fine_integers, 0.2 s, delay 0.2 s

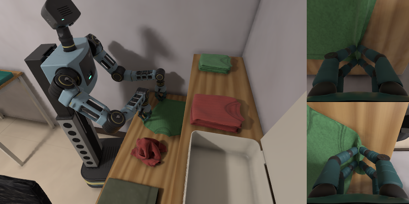R 409 -36 31, 0 0 -100, -97 26 0, 0, tips 19 -6 132, 19 9 132, -19 8 132, -19 -7 132. L 526 163 30, 0 0 -100, -96 27 0, 0, tips 19 5 132, 19 -10 131, -19 -7 132, -19 8 133. Base. Camera 494 -855 921, -2 74 -67, 100 -1 -5
40932,-3643,3069,19061,-24916,10,0,1852,-639,13183,1857,914,13220,-1857,772,13194,-1857,-690,13229,52551,16266,2977,19027,-24973,5,0,1857,540,13213,1857,-1003,13134,-1857,-744,13206,-1857,783,13271,0,0,0

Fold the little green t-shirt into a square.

38542,-3450,3070,19180,-25074,316,44,1857,2220,11310,1857,-3173,10130,-1857,-3149,10139,-1857,3168,10154,50169,16456,2966,19127,-25101,254,48,1857,-2363,11215,1857,2930,10250,-1857,3120,10127,-1857,-3279,9992,4,-3,0
